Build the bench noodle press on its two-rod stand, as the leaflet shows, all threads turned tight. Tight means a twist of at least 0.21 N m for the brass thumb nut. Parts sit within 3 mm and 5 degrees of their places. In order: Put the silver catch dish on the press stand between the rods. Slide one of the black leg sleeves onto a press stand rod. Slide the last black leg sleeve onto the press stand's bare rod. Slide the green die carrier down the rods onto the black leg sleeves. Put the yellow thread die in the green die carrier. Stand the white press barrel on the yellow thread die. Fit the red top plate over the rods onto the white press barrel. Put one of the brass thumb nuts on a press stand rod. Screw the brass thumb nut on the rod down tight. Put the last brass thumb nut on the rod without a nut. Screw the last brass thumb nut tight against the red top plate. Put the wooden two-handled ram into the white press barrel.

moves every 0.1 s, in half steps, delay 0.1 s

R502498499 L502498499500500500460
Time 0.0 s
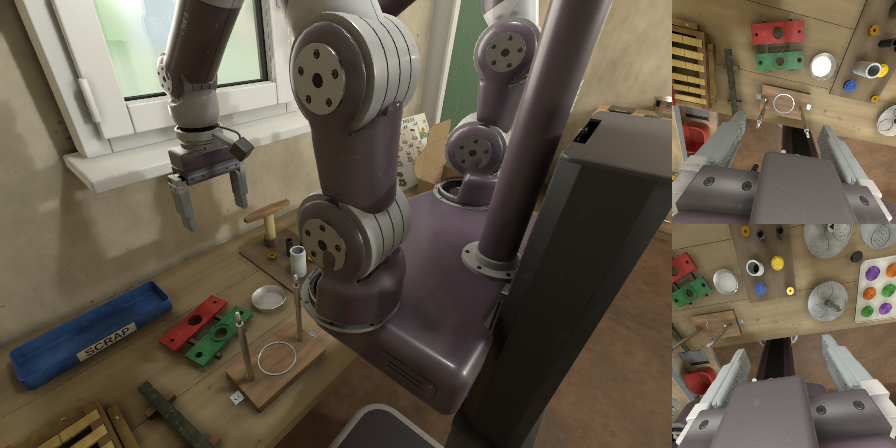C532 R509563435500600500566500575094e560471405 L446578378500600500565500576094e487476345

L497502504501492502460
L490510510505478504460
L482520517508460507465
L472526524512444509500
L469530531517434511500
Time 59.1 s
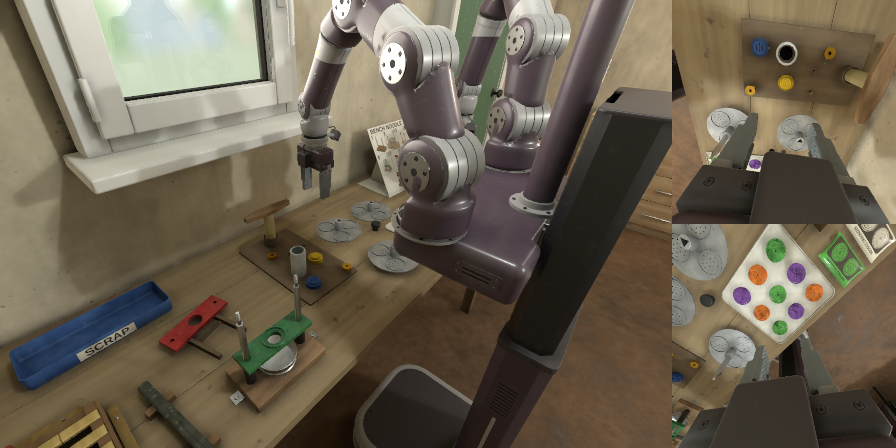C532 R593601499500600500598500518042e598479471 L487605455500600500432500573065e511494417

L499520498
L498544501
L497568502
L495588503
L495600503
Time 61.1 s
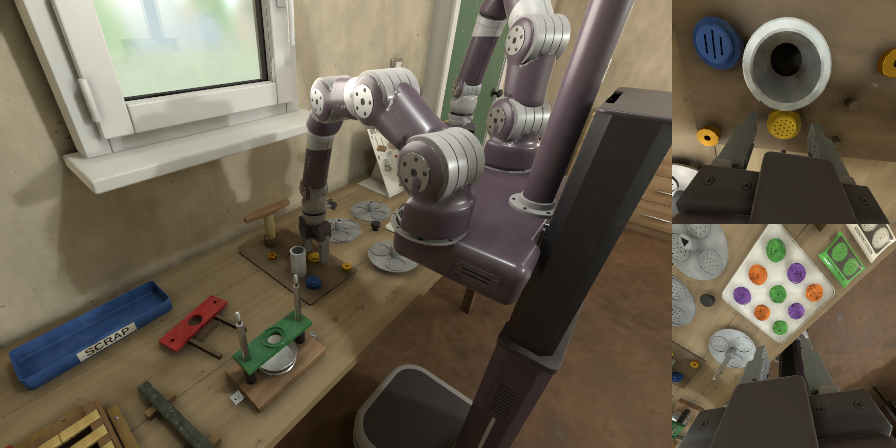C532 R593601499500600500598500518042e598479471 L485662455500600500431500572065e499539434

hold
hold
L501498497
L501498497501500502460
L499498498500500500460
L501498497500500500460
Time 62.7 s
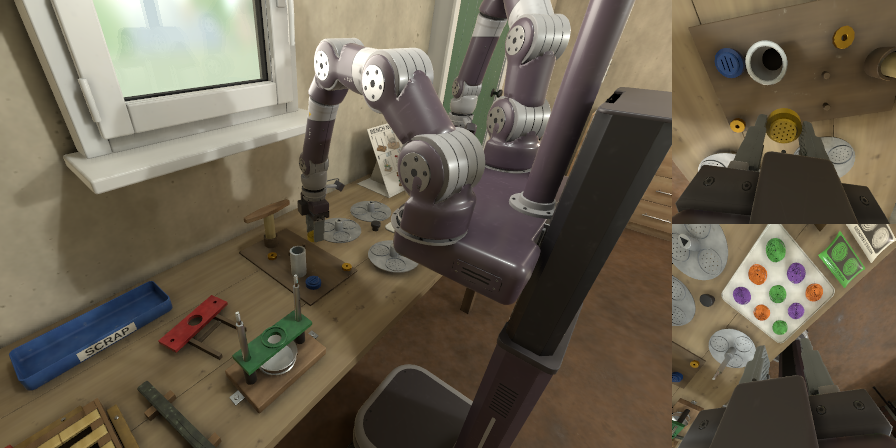C532 R593601499500600500598500518042e598479471 L485636454499600500464499593043e503513426

L486434423500548500500
L484452408498540501500
L482464400497536499500
L481468398497530499500
L481468398498528501500
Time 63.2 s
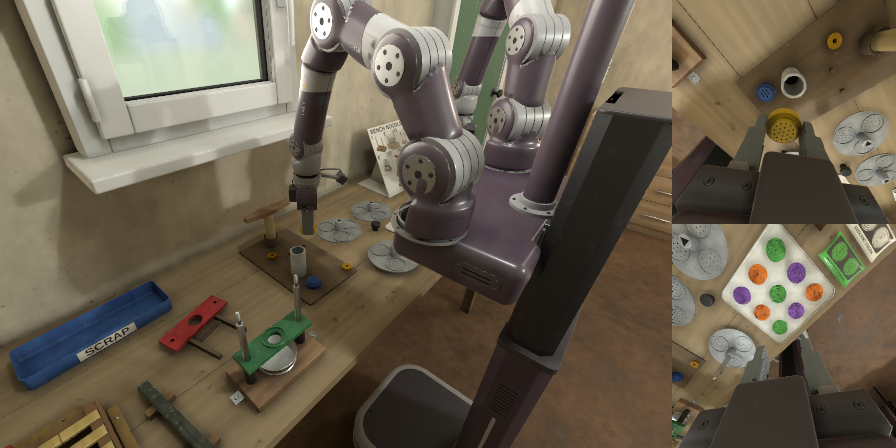C532 R593601499500600500598500518042e598479471 L482622435500600501499499600043e501501413

L481468398498526501500
L483468397497524499500
L483468397497522499500
L482468400497520502500
L482468400497518502500
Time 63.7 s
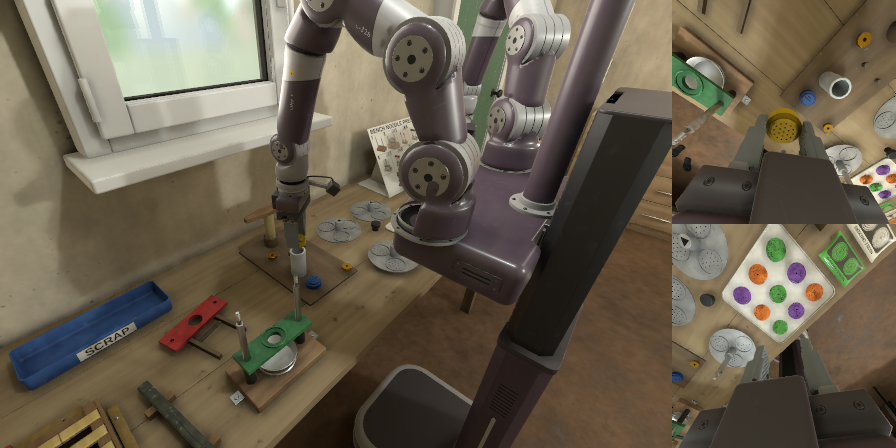C532 R593601499500600500598500518042e598479471 L477613408500600501523499597043e500491394

L484468399497516499500
L483468397497516499500
L483468397498516501500
L481468398498516501500
L483476406496518500500
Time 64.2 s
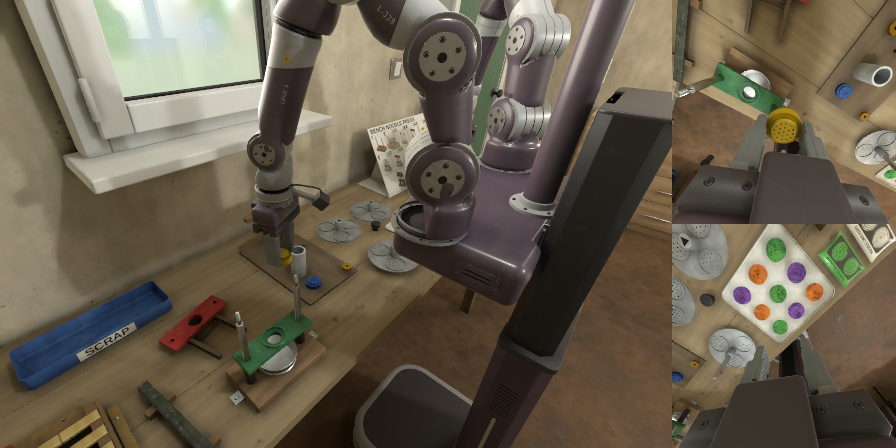C532 R593600499500600500598500518042e598479471 L471604379499600502539499592043e503484374

L487488416496520500500
L491510443497524499500
L495526471497524499500
L497522490498514501500
hold
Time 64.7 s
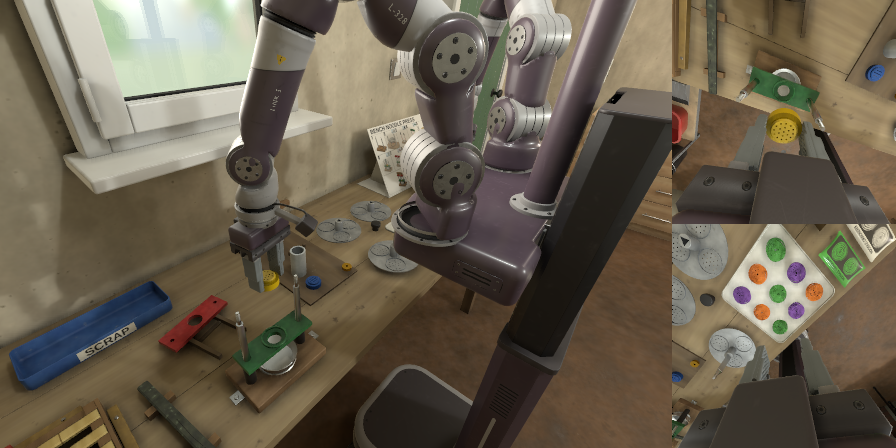C532 R593600498500600500598500518042e598479471 L469605364500600500555500584043e501485367

hold
hold
hold
L502520499
L502544499
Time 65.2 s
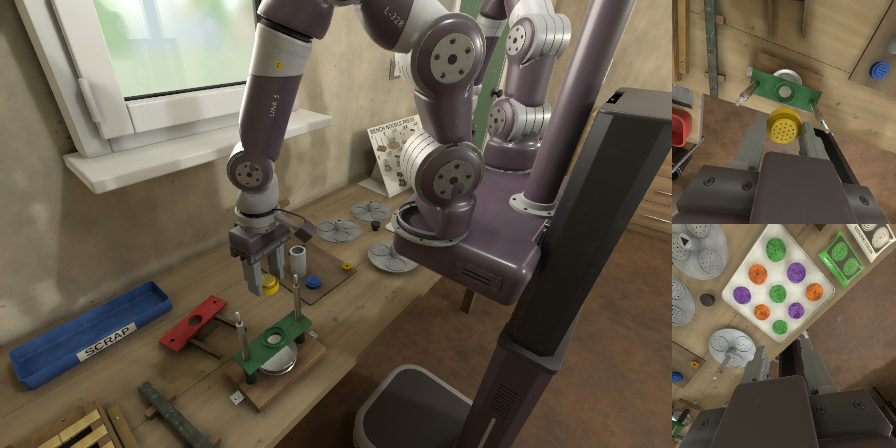C532 R593600499500600500598500518042e598479471 L468606364499600500556500583043e499487367

L502568499
L502586499500502500500
L500594500
L502590499
L503572501
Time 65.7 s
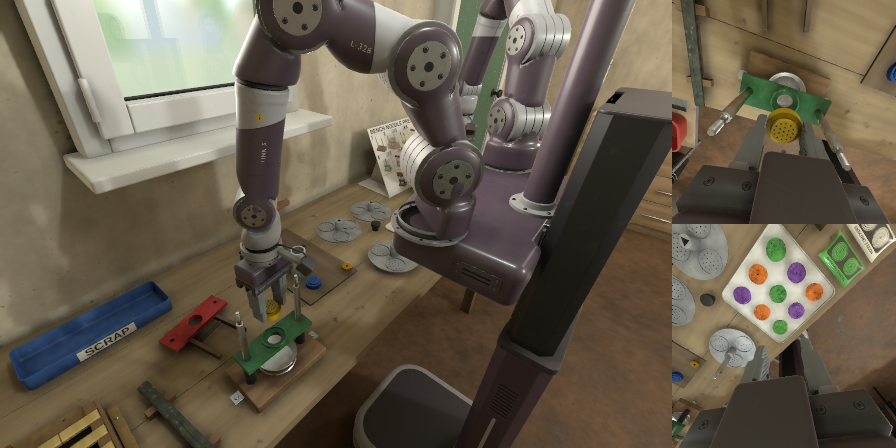C532 R593600499500600500598500518042e598479471 L469628364501600500557499582043e483504366

L503550501
L503524501
hold
L502498499
hold
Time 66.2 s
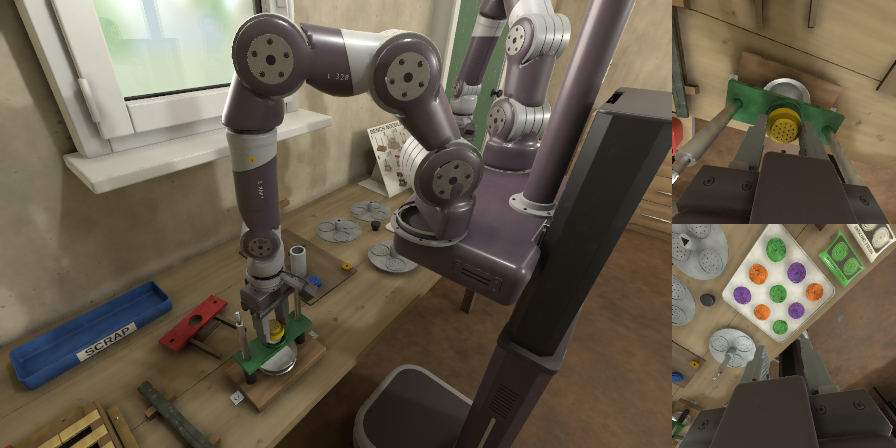C532 R593600499500600500598500518042e598479471 L469637364500600500557500582043e480510365

hold
L503506501
L503512501501502497500
L501514502
L500512500
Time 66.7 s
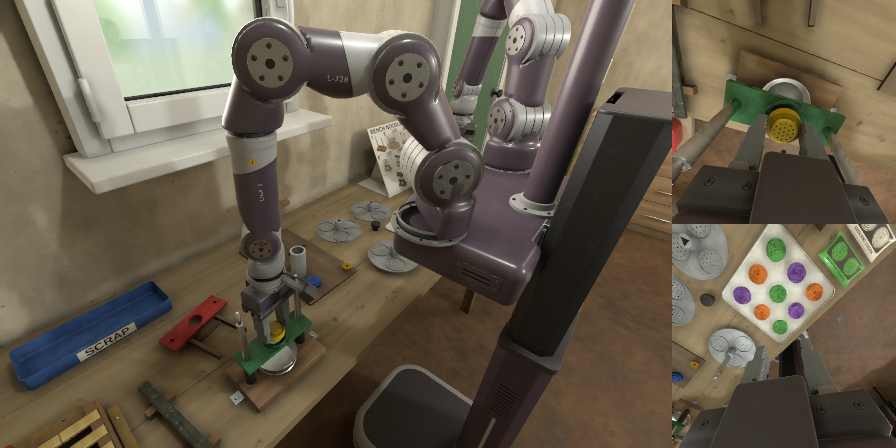C532 R593600499500600500598500518042e598479471 L469639364501600500558499582043e479513365

L500512500
L502510499
hold
hold
L502502499500500500517
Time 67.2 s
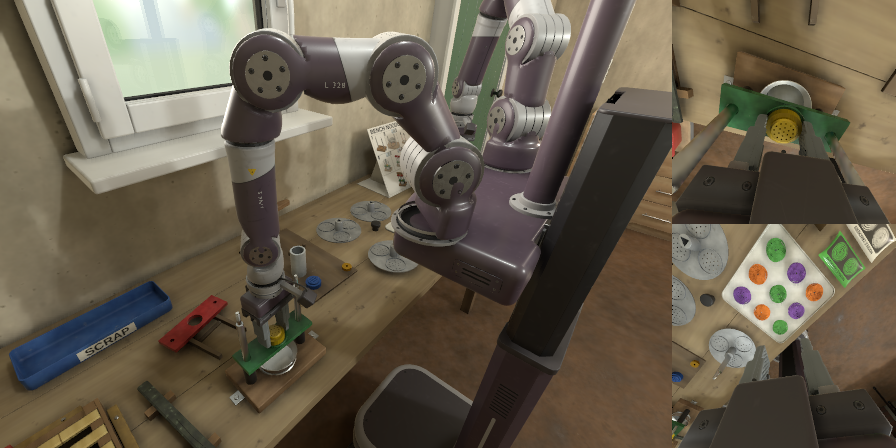C532 R593600499500600500598500518042e598479471 L469641364501600500558499582043e479515365

hold
hold
hold
L503498501
hold
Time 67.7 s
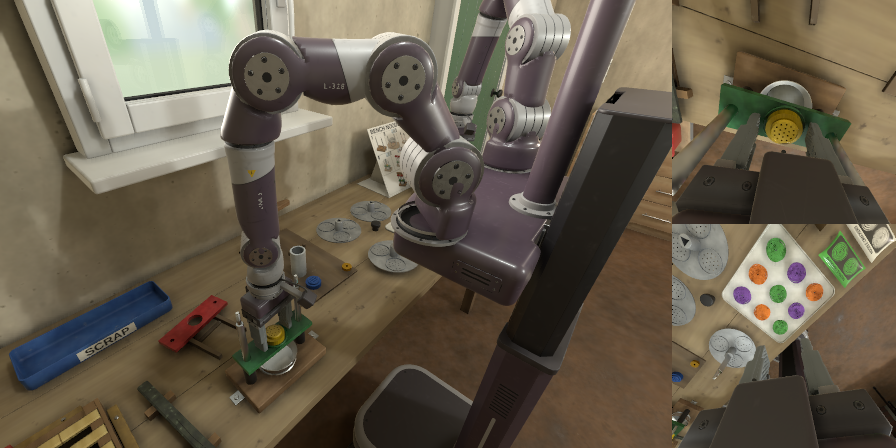C532 R593600499500600500598500518042e598479471 L469642364501600500558499582060e478515365

hold
hold
L502478499500500500507
Re499500498 L502454499e507458501
L503430498500498500500e529436502
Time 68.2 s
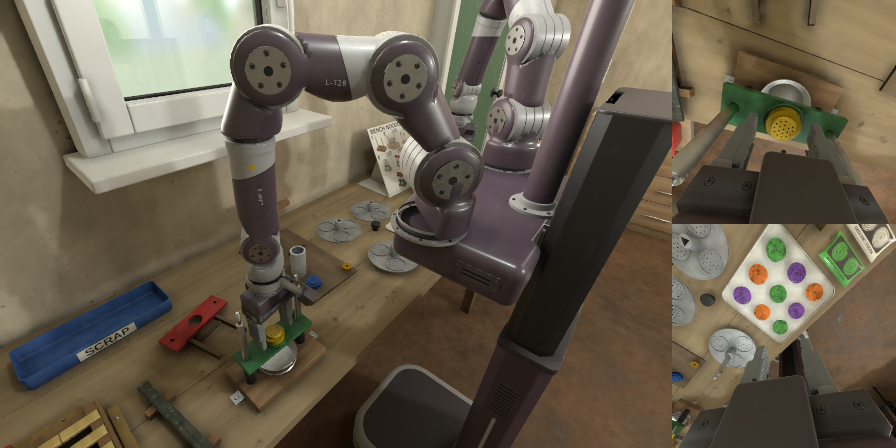C532 R593600499500600500598500518042e598479471 L469638364501600500558499582067e479513365

L503412498500494500500
L504398500500486500500
L503390501500480500500
L502390508500478500500
L505398520499480498500
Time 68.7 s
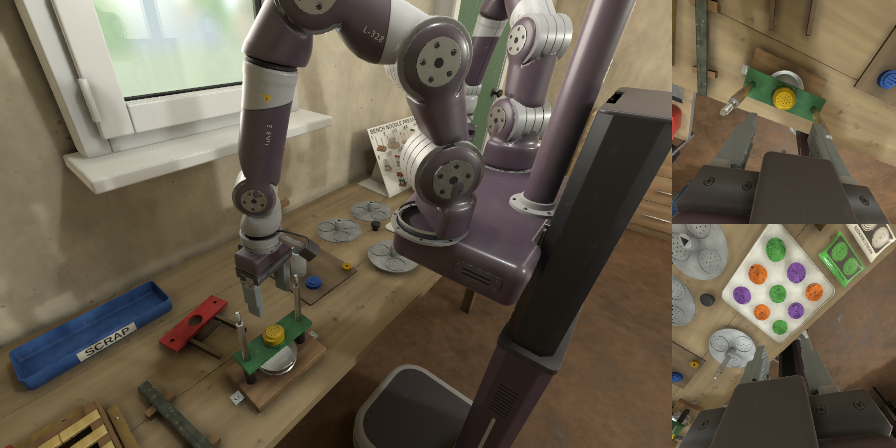C532 R593600499500600500598500518042e598480471 L469613365500600500548500588067e492493367

L506430552501488497500
L505466582502498499500
L505506598500508500500
L506534600500514500500
L506546600502514499500
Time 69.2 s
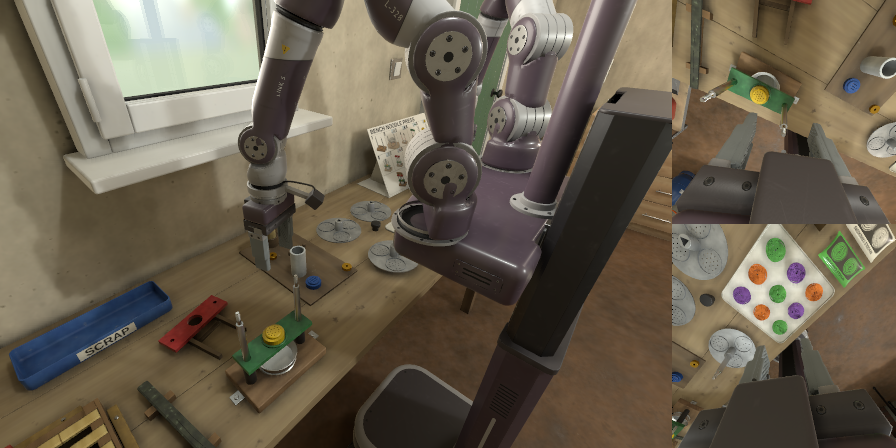C532 R593600499500600500598500518042e598480471 L470603382500600499545501589067e504484376

L509548601502514499500
L509548601503514501500
L509548601503512501500
L510546598503510501500
L509548601503510501500
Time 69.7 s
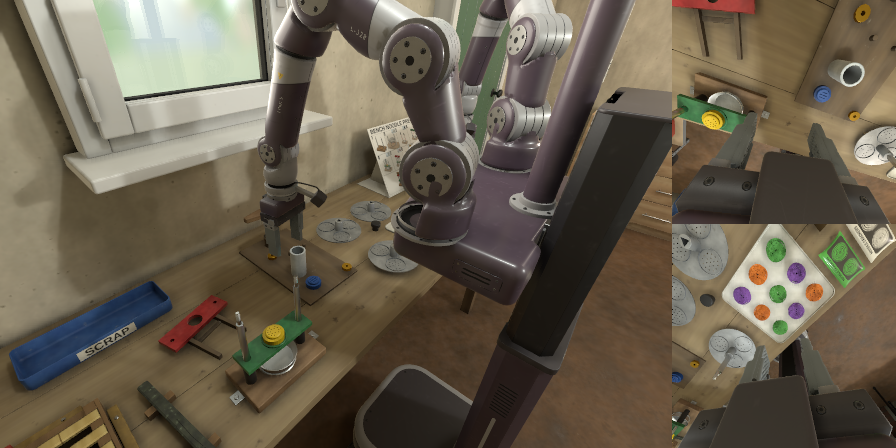C532 R593600499500600500598500518042e598480471 L472616409500600498555501583067e497493394

L509548601
L509546596504504500500
L508544592
L509542585
L506540556
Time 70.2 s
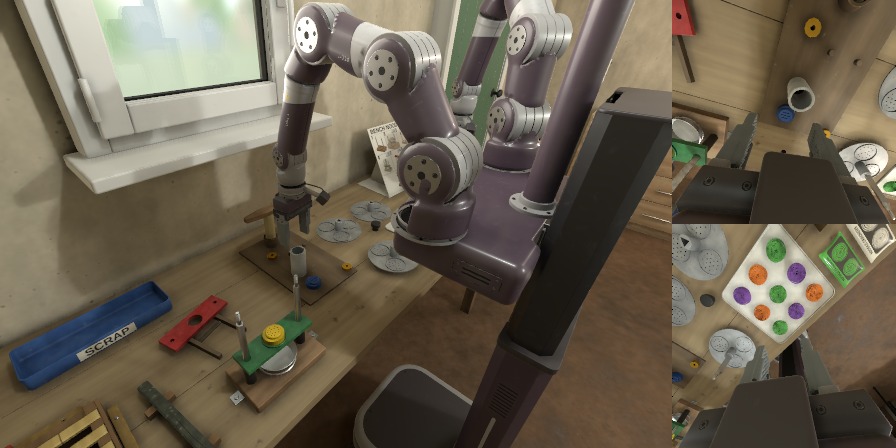C532 R593601499500600500598500518042e598480471 L474630437500600499559501581067e495509416

L504538528
L502524508
hold
hold
hold
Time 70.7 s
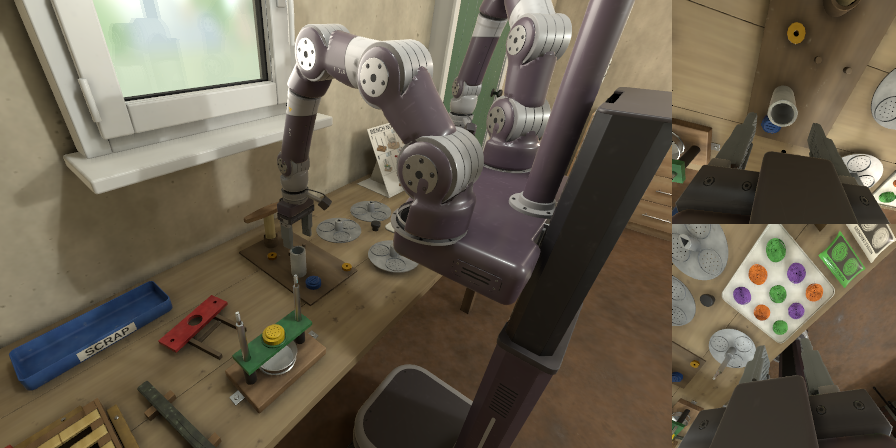C532 R593601499500600500598500518042e598480471 L474635440500600500559500581067e495514419

L499516498
L496536498
L496546498
L499548498
L501542497
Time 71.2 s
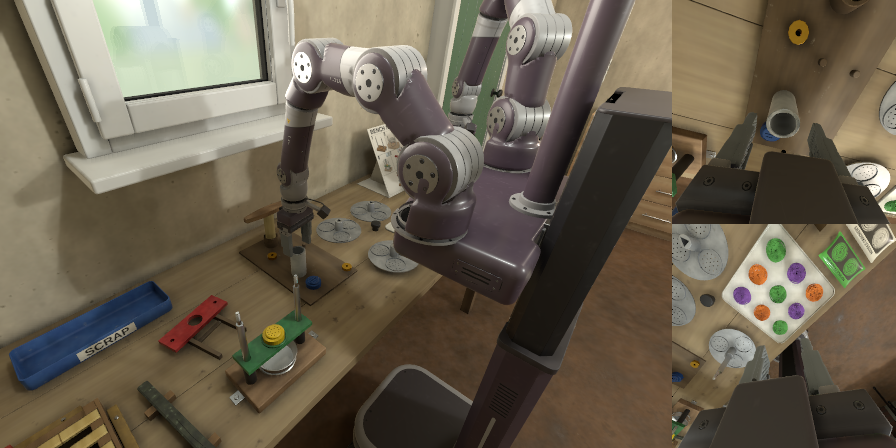C532 R593601499500600500598500518042e598480471 L474643440500600500559500581067e493520421

L501530497
L502516499
hold
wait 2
L501498497500500500460
L501498497500500500460
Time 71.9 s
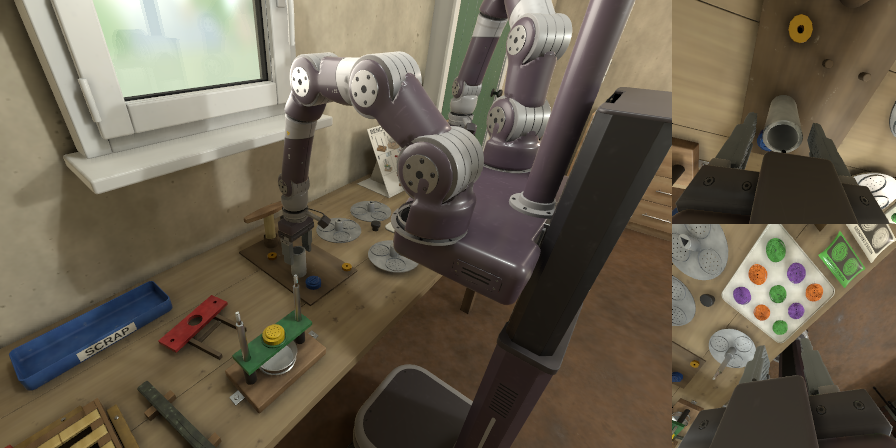C532 R593601499500600500598500518042e598480471 L474649440500600500559500581067e491526422

L499498498500500500460
hold
hold
hold
L502498499500500500460
L502498499500500500490
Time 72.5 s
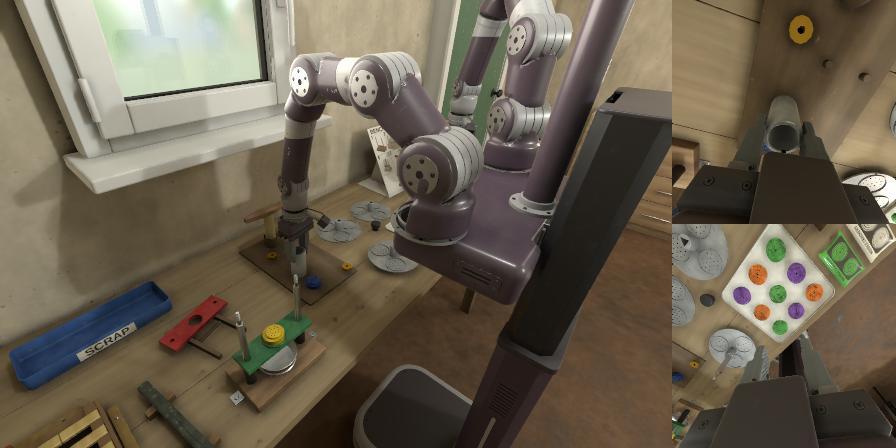C532 R593601499500600500598500518042e598480471 L474649440500600500559500581044e491526422

L501488497500500500490
L501470497500500500490
L502450487
L500432468500504500500
L498424448500506500500
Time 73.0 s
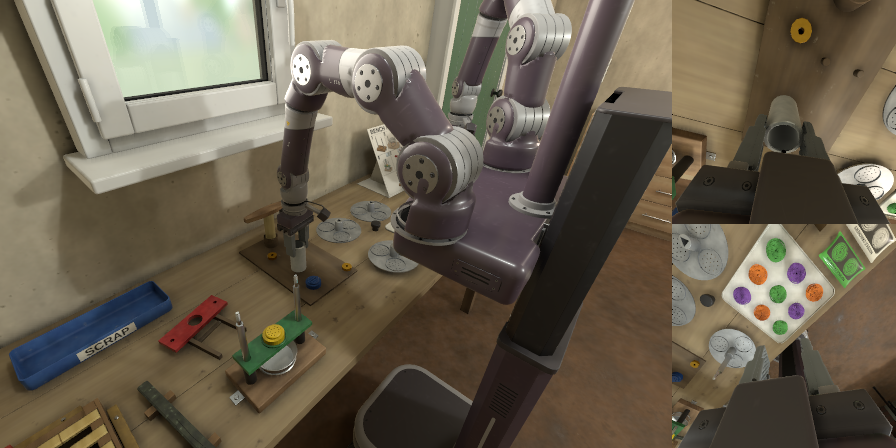C532 R593601499500600500598500518042e598480471 L474641439500600500559500581044e492521421

L496422436
L495422430498504501500
L496420429
L496420429497504499500
L495422427
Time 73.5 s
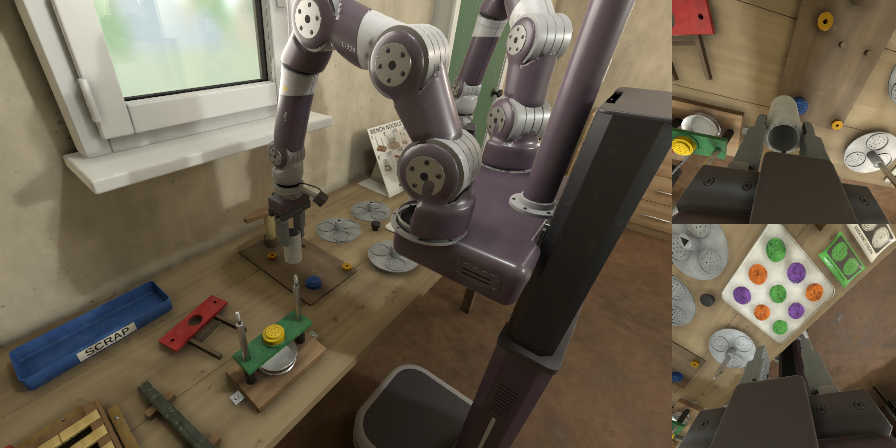C532 R593601499500600500598500518042e598480471 L473620422499600501562500578044e496501406

L495422427
L497420426
L496420429
L495420427
L494422425499498498500
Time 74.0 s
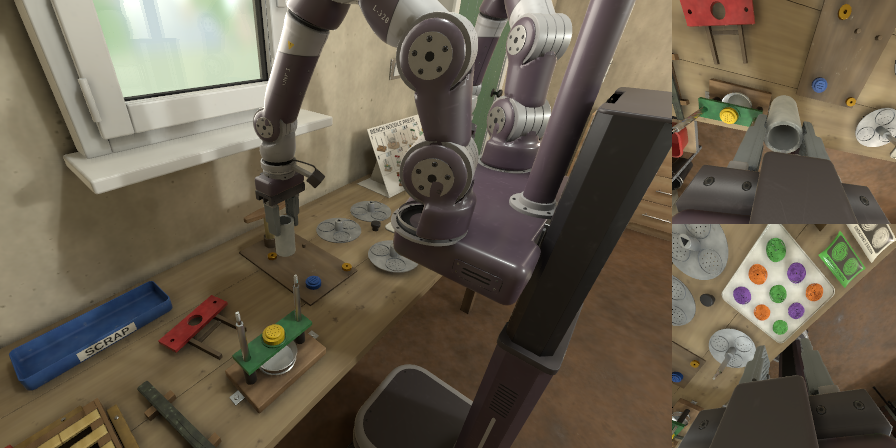C532 R593601499500600500598500518042e598480471 L471597401499600500563500578044e508482385

L496426424499496498500
L497444417
L494474409
L494514412498502501500
L494554428498506501500
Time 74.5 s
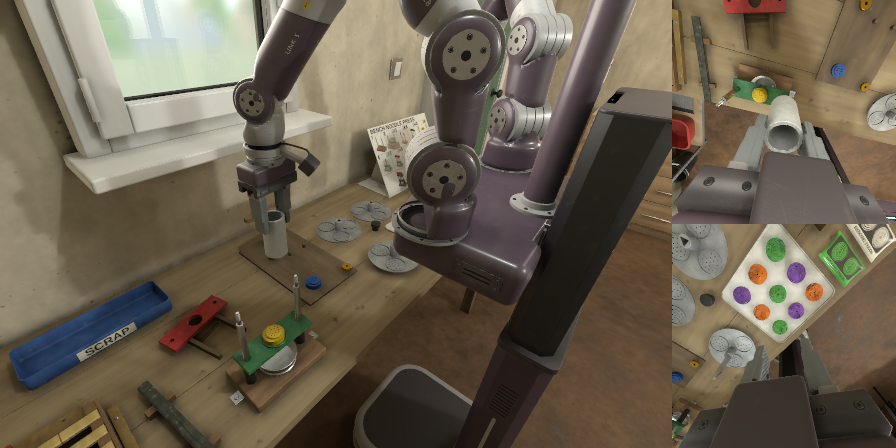C532 R593600499500600500598500518042e598480471 L470587379500600501562499578044e515477374

L494584444497508499500
L493596456497510499500
L497594463498510501500
L497588467499508503500
L500574472499506503500
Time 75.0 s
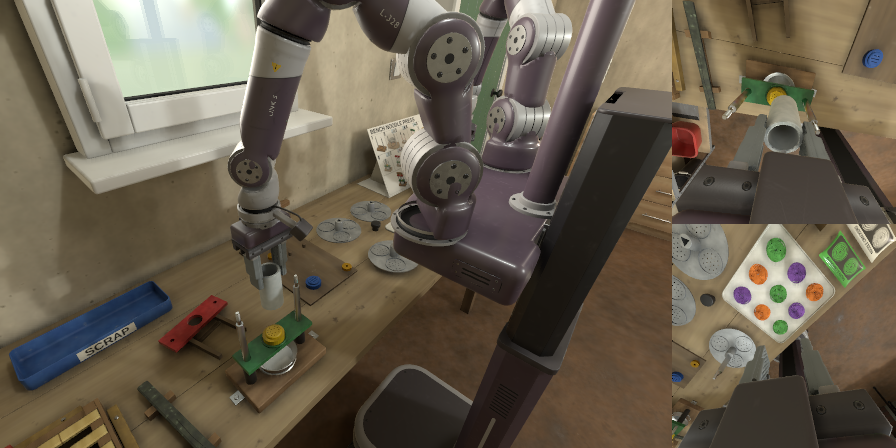C532 R593600499500600500598500518042e598480471 L469609368501600501568499573044e500487370

L500556479499506503500
L499534487
L502514495
hold
hold
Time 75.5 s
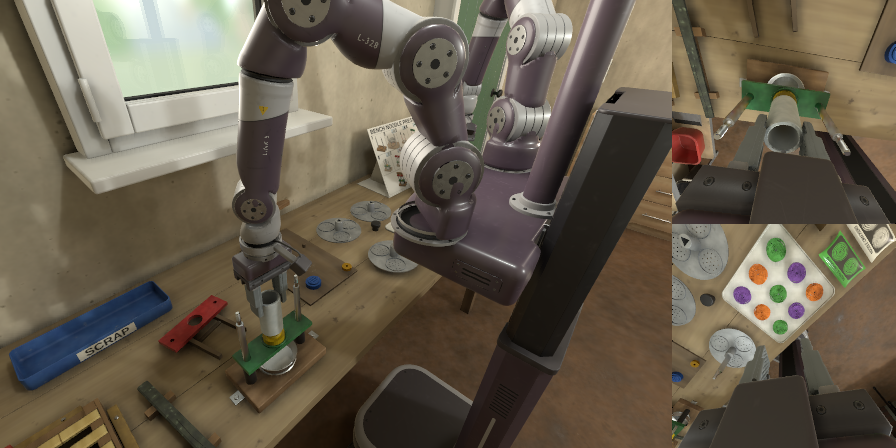C532 R593600499500600500598500518042e598480471 L468620364500600500570500571044e490496366

L502498499
L502502499
L502510499499500498500
L503514501
L501514502
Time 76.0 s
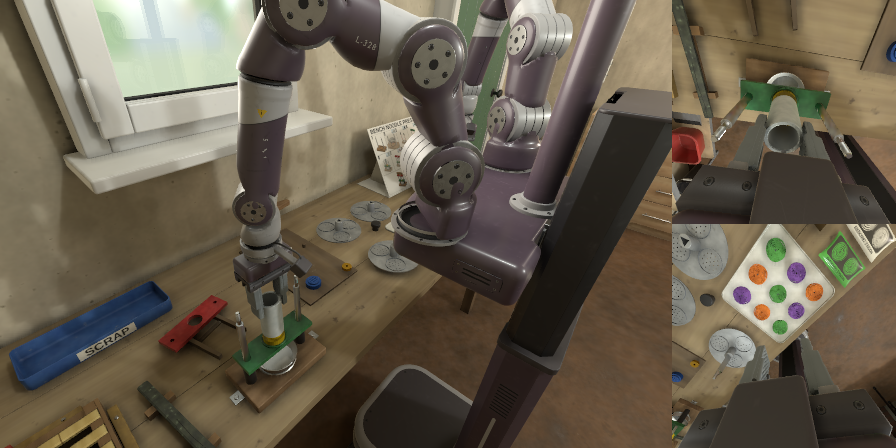C532 R593600499500600500598500518042e598480471 L469621364500600500570500571044e489497366

L501512502500502500500
L502510499
L502508499
hold
hold
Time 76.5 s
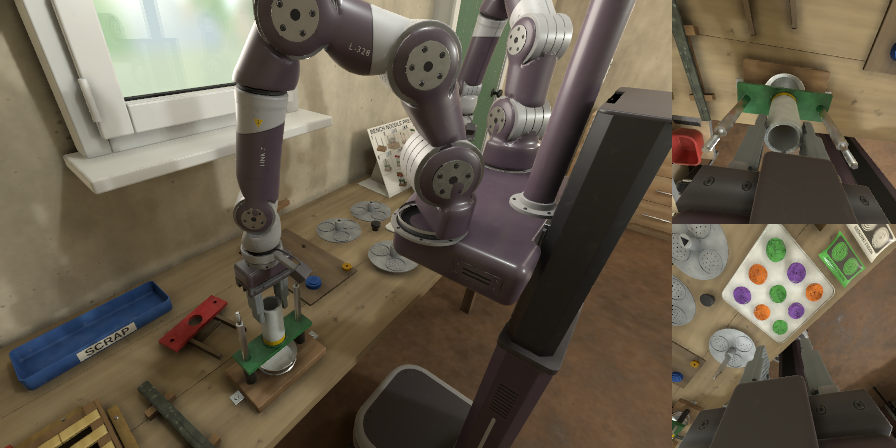C532 R593600499500600500598500518042e598480471 L469624365501600500571500571044e487499366

hold
L500502500500500500516
hold
hold
hold
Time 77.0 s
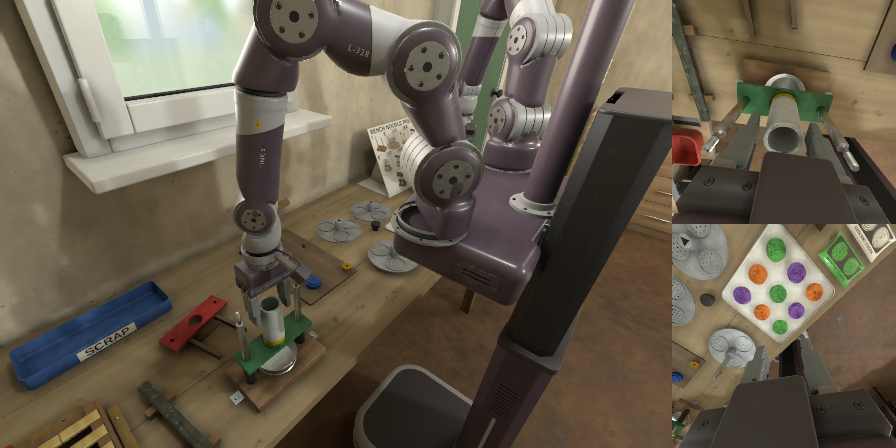C532 R593600499500600500598500518042e598480471 L469625365501600500571500571060e487500367

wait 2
L502478499500500500514
L502456499
L502430499502508499500
L498418501502518499500
L476434511500534500500
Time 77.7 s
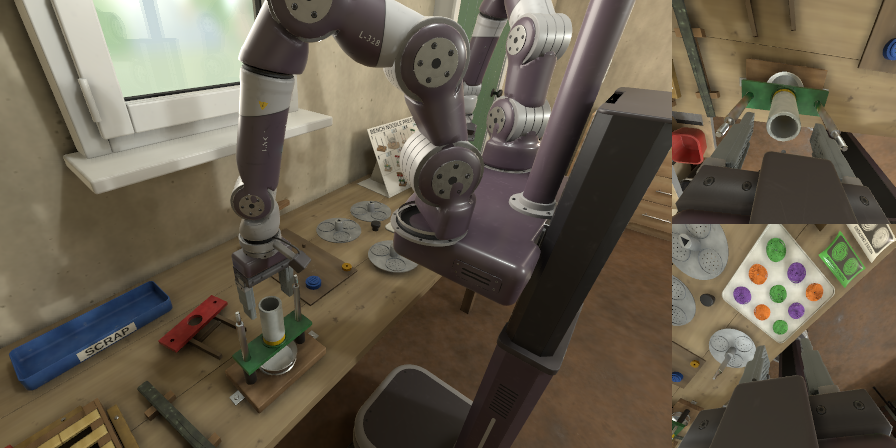C532 R593600499500600500598500518042e598480471 L468614365501600500574499568074e496490367

L452466520500548500500
L430508530500552500500
L419542535500550500500
L415556537500548500500
L417558536501546502500
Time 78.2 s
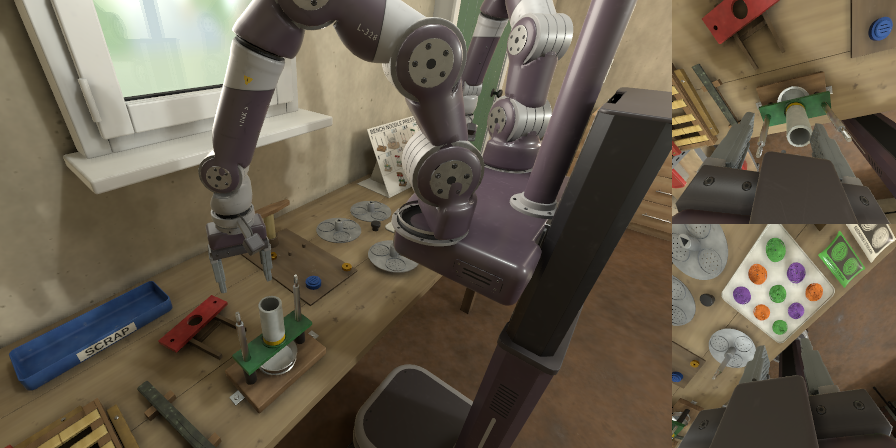C532 R593600499500600500598500518042e598480471 L452613371501600500595499531074e486497372

L418556535502546503500
L418556535502544503500
L418556537501544502500
L419556536501542502500
L419556535502542503500
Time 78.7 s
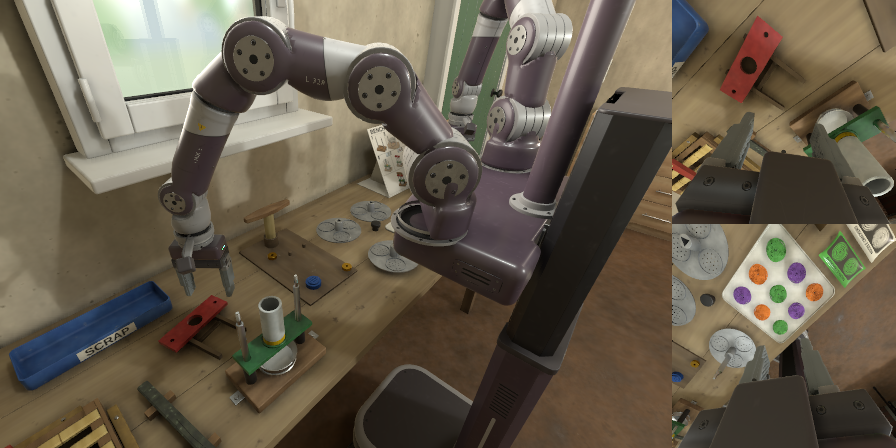C532 R593600499500600500598500518042e598480471 L430628381502600500599498489074e471518378

L420558534502542503500
L435564528500538504500
L456568520500532504500
L478560510502522503500
L495546503
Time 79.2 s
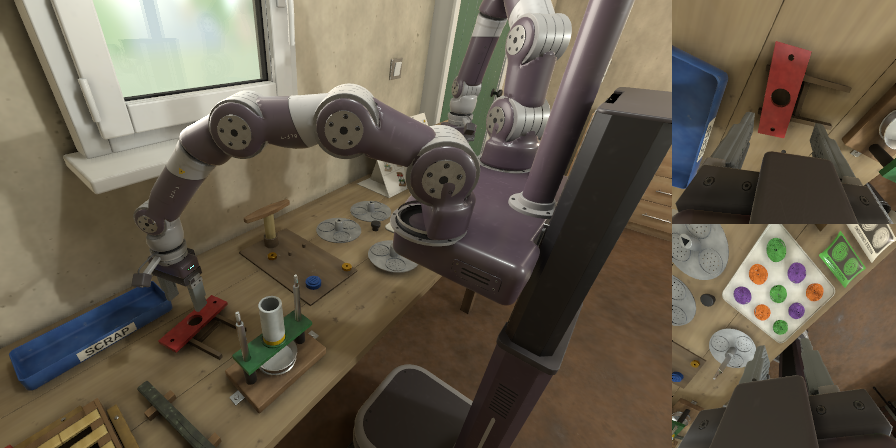C532 R592600499500600500598500518042e598480471 L414644388501600500591499458074e464539381

L502524499499502503500
L502508499
hold
hold
hold
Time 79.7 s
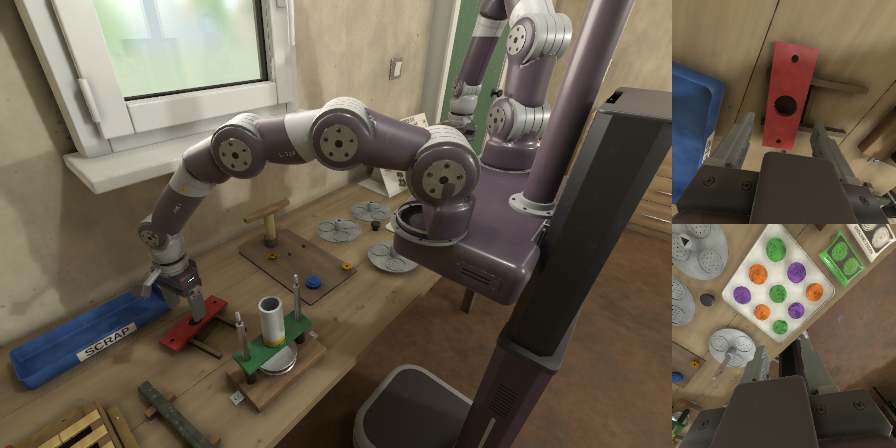C532 R593600499500600500598500518042e598480471 L413650389500600500589500454074e463545382

hold
L502514496
L502530496501498502500
L502542496
L501544497
L503540498
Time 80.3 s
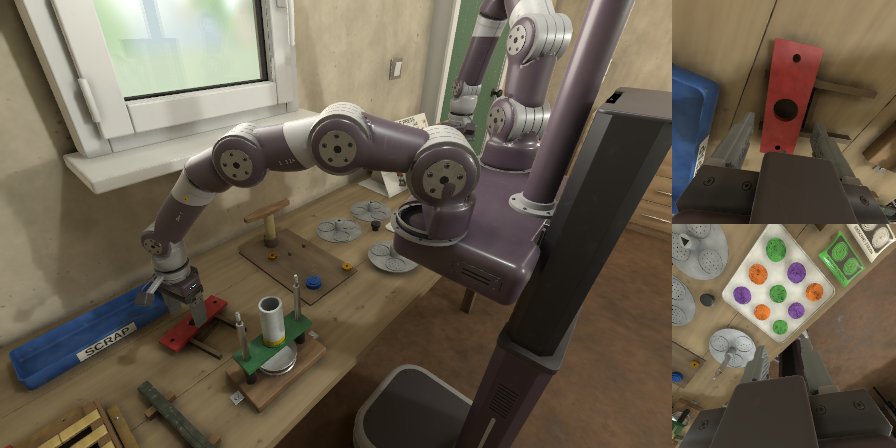C532 R593600499500600500598500518042e598480471 L413656388500600500589500455074e463550381

L502528499
L502514499
hold
hold
hold
